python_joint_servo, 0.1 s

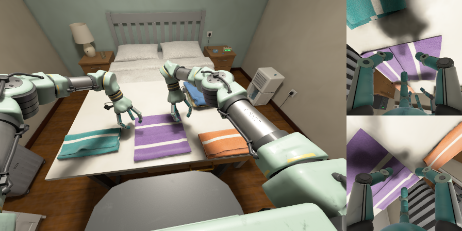R joints 86 1 -111 35 -117 129 -35, 553 -117 915, -43 -19 -88, -83 -32 47, 56, tips 0 -36 147, 31 18 146, -31 18 147. L joints 94 24 -120 67 -75 79 22, 558 137 904, -21 -28 -94, 94 22 -28, 56, tips 0 36 146, 31 -18 147, -31 -18 147. Torso joints 399. Base. Head -8 48. Camera 106 -10 1432, 66 -9 -75, -14 -99 0
right.servo_j([1.509, 0.018, -1.932, 0.617, -2.040, 2.245, -0.603])
right.gripper.move(0.056)
right.move_thumb(0.000, -0.036, 0.147)
right.move_index(0.031, 0.018, 0.146)
right.move_middle(-0.031, 0.018, 0.147)
left.servo_j([1.647, 0.419, -2.094, 1.176, -1.303, 1.378, 0.390])
left.gripper.move(0.056)
left.move_thumb(0.000, 0.036, 0.146)
left.move_index(0.031, -0.018, 0.147)
left.move_middle(-0.031, -0.018, 0.147)
torso.move(0.399)
base.move(0.000, 0.000, 0.000)
head.move(-0.141, 0.836)

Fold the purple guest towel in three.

right.servo_j([1.485, 0.099, -1.765, 0.703, -2.094, 2.195, -0.401])
right.move_index(0.032, 0.018, 0.146)
right.move_middle(-0.031, 0.018, 0.146)
left.servo_j([1.647, 0.429, -2.084, 1.184, -1.305, 1.336, 0.453])
left.move_index(0.031, -0.018, 0.146)
head.move(-0.142, 0.836)
